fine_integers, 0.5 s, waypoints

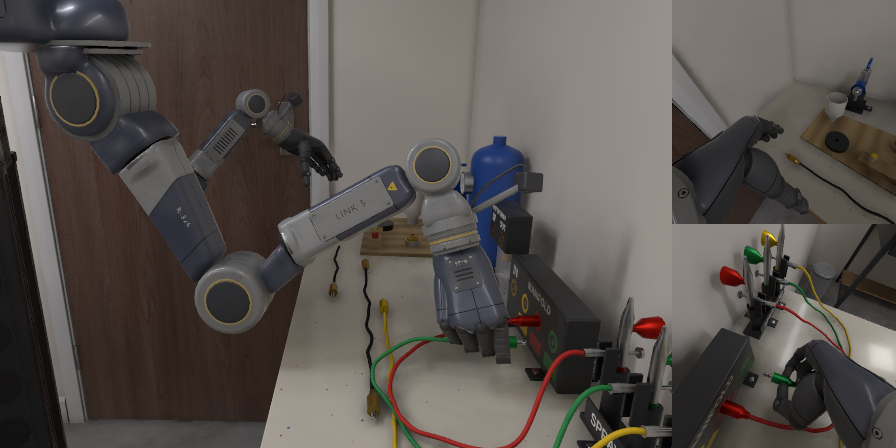R 493 -507 844, 44 9 -90, -44 -85 -30, 2, tips 18 34 106, 18 58 108, 6 45 62, -10 44 55, -22 42 50. L 550 199 918, 22 -42 -88, -88 -47 0, 96, tips 15 12 123, 21 -106 124, 4 -106 125, -13 -107 122, -28 -104 102. Base. Camera 79 -946 1179, 39 87 -29, 91 -41 0
49338,-50675,84392,-27692,7574,-6010,204,1788,3431,10572,1848,5762,10791,647,4507,6193,-1003,4383,5544,-2244,4199,5041,55043,19944,91753,24186,-14542,6087,9600,1503,1197,12309,2112,-10564,12424,399,-10618,12530,-1256,-10690,12154,-2816,-10436,10223,0,0,0

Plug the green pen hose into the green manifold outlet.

49860,-50896,84340,-27662,7782,-6028,0,1930,4764,9849,2151,4226,9858,646,4504,6201,-1010,4393,5539,-2150,4155,4971,55014,19955,91764,24176,-14534,6088,9600,1502,1195,12310,2112,-10562,12425,399,-10616,12531,-1257,-10692,12153,-2816,-10435,10223,-1,-2,2
